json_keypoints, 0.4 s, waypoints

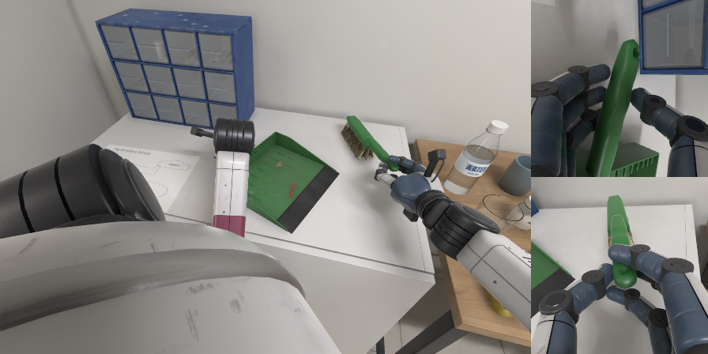R 673 329 853, 41 87 -27, 89 -45 -8, 16, tips 0 -13 146, 23 -1 142, 0 21 147, -23 -8 141. L 403 641 831, 26 75 -61, 58 39 72, 21, tips 0 19 144, 23 -18 146, 0 -19 146, -23 -11 145. Camera 182 71 1272, 36 63 -69, 86 -50 0
{"right": {"points": [623.7, 224.6, 885.2, 657.2, 337.2, 854.8, 689.0, 321.3, 851.8], "thumb": [0.0, -12.5, 145.8], "index": [23.0, -0.7, 141.9], "middle": [0.0, 20.9, 146.9], "ring": [-23.0, -8.3, 141.3]}, "left": {"points": [372.3, 551.4, 904.2, 415.0, 649.0, 845.3, 391.6, 633.2, 816.1], "thumb": [0.0, 19.2, 143.6], "index": [23.0, -17.6, 145.8], "middle": [0.0, -19.2, 145.5], "ring": [-23.0, -11.3, 145.4]}}

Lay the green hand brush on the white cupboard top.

{"right": {"points": [624.1, 234.5, 878.4, 664.4, 343.8, 847.7, 682.9, 334.5, 846.0], "thumb": [0.0, 6.0, 136.9], "index": [23.0, -0.9, 141.7], "middle": [0.0, -7.8, 134.7], "ring": [-23.0, -8.8, 141.0]}, "left": {"points": [372.0, 550.6, 903.7, 410.9, 646.0, 840.8, 395.4, 635.8, 821.4], "thumb": [0.0, 13.5, 141.3], "index": [23.0, -14.5, 144.8], "middle": [0.0, -16.1, 144.5], "ring": [-23.0, -7.8, 144.0]}}
